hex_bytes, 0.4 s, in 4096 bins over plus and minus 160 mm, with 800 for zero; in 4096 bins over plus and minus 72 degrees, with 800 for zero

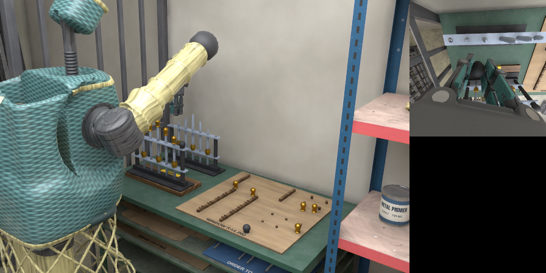R -143 617 2150, -1 100 0, 54 0 -84, 26. Base. Camera 915, 0 33 94, 100 0 0

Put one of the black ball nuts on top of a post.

8D248E9F3804802692FEC800800800
